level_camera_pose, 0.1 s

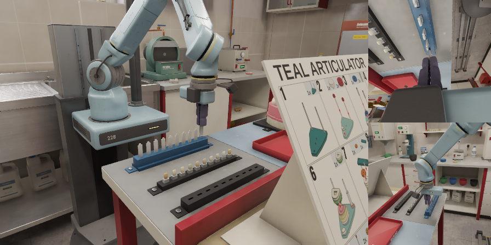R 50 205 630, -1 100 0, -61 0 79, 2. Base. Camera 283, 0 32 95, 100 -1 0
R512551407499600500439500579002 B500500500

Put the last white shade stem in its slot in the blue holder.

R512552407499600500439500579000
